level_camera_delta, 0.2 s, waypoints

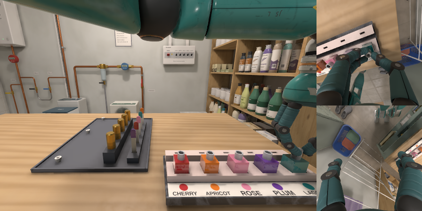R 347 -140 -130, 0 100 0, -70 0 71, 126, tips 0 -75 146, 12 74 147, -12 74 147. L 290 149 245, 1 100 0, 92 0 -38, 4, tips 0 12 145, 12 -9 147, -12 -10 147. Base. Head 45 14. Camera 236, 0 25 97, 100 0 0

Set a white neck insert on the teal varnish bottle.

R500500500i500500500m500500500 L500503500500500500496t500496499i500503499m500503499 B500500500 E499500
